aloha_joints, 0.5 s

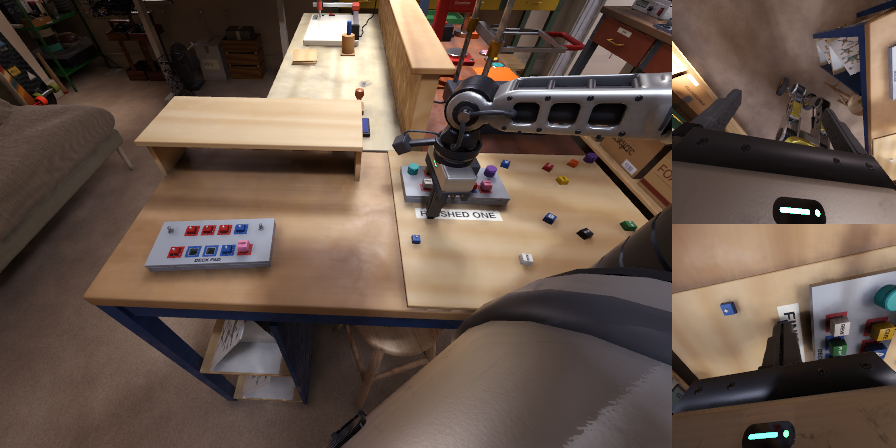R joints 91 92 -106 116 -96 76 -31, 321 -422 34, 0 0 -100, 83 -56 0, 2. L joints 154 76 -116 117 -60 115 -118, 291 340 315, 0 0 -100, 30 -96 0, 110. Torso joints 414. Base. Head -34 49. Camera 105 -44 434, 55 -37 -75, -56 -83 0
[2.687, 1.333, -2.028, 2.049, -1.039, 2.014, -2.064, 1.00, 1.593, 1.607, -1.855, 2.019, -1.684, 1.335, -0.547, 0.02, 0.414, 0.000, 0.000, 0.000, -0.600, 0.849]

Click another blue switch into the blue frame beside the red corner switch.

[2.686, 1.333, -2.028, 2.048, -1.039, 2.014, -2.065, 1.00, 1.642, 1.511, -1.754, 2.086, -1.621, 1.467, -0.405, 0.00, 0.414, 0.000, 0.000, 0.000, -0.599, 0.849]
